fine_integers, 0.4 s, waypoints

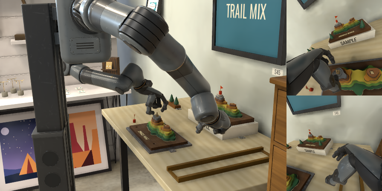R 461 -165 120, -16 65 -74, 97 24 0, 64, tips 17 6 124, 27 87 125, 6 87 125, -13 41 66. L 318 132 88, 8 -12 -99, -76 -65 1, 23, tips 17 -19 108, 26 -73 109, 6 -44 74, -13 -40 66. Base. Camera 111 -1261 566, 10 96 -27, 99 -11 -3
46110,-16501,11980,-15377,-19657,-5955,6401,1686,638,12376,2719,8663,12473,560,8715,12452,-1315,4064,6642,31830,13244,8786,27802,-12884,1832,2321,1747,-1866,10769,2637,-7313,10916,560,-4361,7426,-1313,-4034,6593,0,0,0

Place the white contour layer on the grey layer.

46117,-16495,11998,-15365,-19678,-5961,6387,1680,659,12376,2760,8642,12475,560,8749,12448,-1336,4074,6594,35363,22532,10055,26927,-14498,1805,1530,1745,-2311,10742,2624,-6868,10834,560,-4415,7368,-1313,-4035,6538,-1,0,1
